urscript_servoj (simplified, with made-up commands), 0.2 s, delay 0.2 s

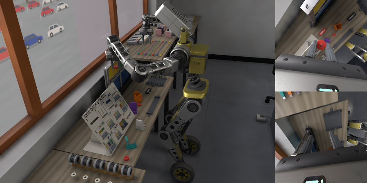R joints 117 60 -97 100 -73 104 -49, 420 -300 349, 0 0 -100, -100 -1 0, 52. L joints 93 61 -62 95 -78 106 159, 449 295 370, 11 -23 -97, -86 -50 2, 27. Torso joints 379. Base. Camera -246 1697 1055, 31 -81 -50, -94 -34 -4
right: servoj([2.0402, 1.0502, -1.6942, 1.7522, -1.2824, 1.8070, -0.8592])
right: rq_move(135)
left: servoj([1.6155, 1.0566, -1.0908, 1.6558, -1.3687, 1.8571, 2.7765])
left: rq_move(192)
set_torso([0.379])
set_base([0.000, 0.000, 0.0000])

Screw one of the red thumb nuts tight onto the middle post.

left: servoj([1.9126, 0.8089, -1.4099, 1.4472, -1.2114, 1.7740, 2.8641])
left: rq_move(209)
set_base([0.000, 0.000, 0.0001])
